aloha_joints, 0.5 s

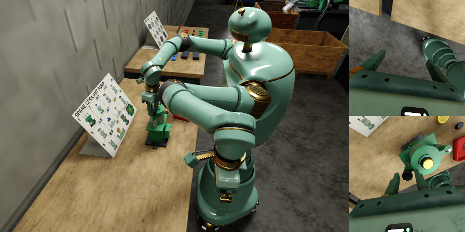R joints 112 -10 -104 66 -100 97 -114, 472 110 241, 0 1 -100, -37 -93 -1, 39. L joints 111 14 68 109 25 129 5, 205 580 360, 0 0 -100, 0 -100 0, 110. Torso joints 318. Base. Camera 299 899 853, 7 -78 -63, -99 -10 2
[1.934, 0.246, 1.186, 1.910, 0.431, 2.259, 0.092, 1.00, 1.955, -0.181, -1.814, 1.160, -1.742, 1.687, -1.990, 0.35, 0.318, 0.000, 0.000, 0.000]

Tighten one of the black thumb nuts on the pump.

[1.934, 0.245, 1.186, 1.910, 0.430, 2.259, 0.092, 1.00, 1.975, -0.186, -1.841, 1.159, -1.700, 1.664, -2.744, 0.00, 0.318, 0.000, 0.000, 0.000]
